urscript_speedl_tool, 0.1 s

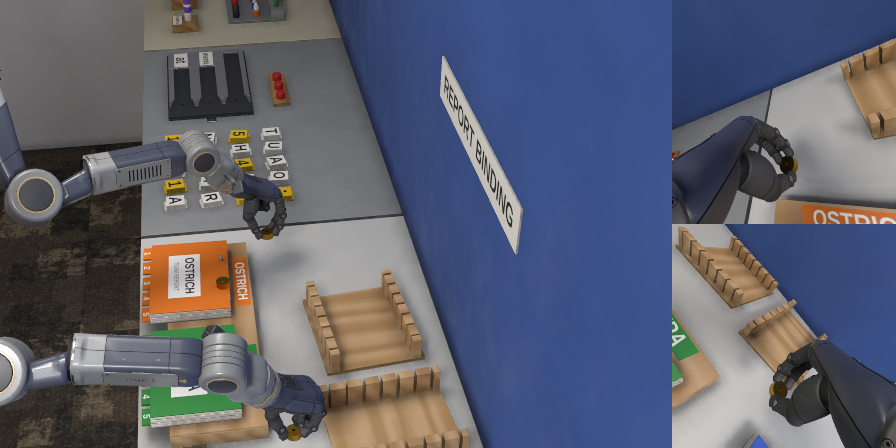R -71 1184 1113, -1 100 1, 87 0 50, 15, tips 17 30 124, 25 60 125, 5 59 125, -10 43 56, -22 42 51. L -143 1183 1636, 4 100 -4, -84 2 -55, 15, tips 14 -32 124, 24 -63 125, 4 -61 125, -10 -43 56, -22 -42 51. Base. Camera 2135, 0 58 81, 100 0 0

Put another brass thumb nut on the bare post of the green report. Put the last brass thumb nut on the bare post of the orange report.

speedl(in_tool([0.162, 0.049, -0.025, 0.01, 0.05, -1.11]), a=5) # right
rq_move(255) # right
set_thumb([0.000, 0.000, 0.000]) # right
set_index([0.000, 0.000, 0.000]) # right
set_middle([0.000, 0.000, 0.000]) # right
set_ring([0.000, 0.000, 0.000]) # right
set_little([0.000, 0.000, 0.000]) # right
speedl(in_tool([-0.036, 0.104, -0.041, -0.03, 0.05, -1.18]), a=5) # left
rq_move(254) # left
set_thumb([0.000, 0.000, 0.000]) # left
set_index([0.000, 0.000, 0.000]) # left
set_middle([0.000, 0.000, 0.000]) # left
set_ring([0.000, 0.000, 0.000]) # left
set_little([0.000, 0.000, 0.000]) # left
set_base([0.000, 0.000, 0.00])
